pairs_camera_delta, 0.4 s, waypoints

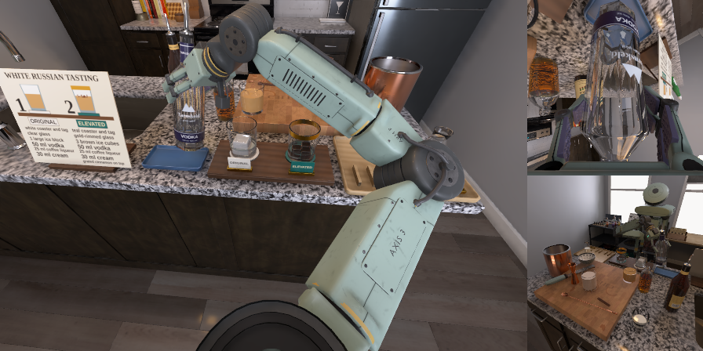R -191 -211 528, -67 8 74, -69 32 -65, 80. Base. Head 5 45. Camera 428, 0 -71 -71

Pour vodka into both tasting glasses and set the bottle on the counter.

position x=-74 y=-34 z=+50 rotation rx=+9.2 ry=+3.4 rz=-8.7 grip=-15 | base forward=+0 left=+0 turn_left=+0.0
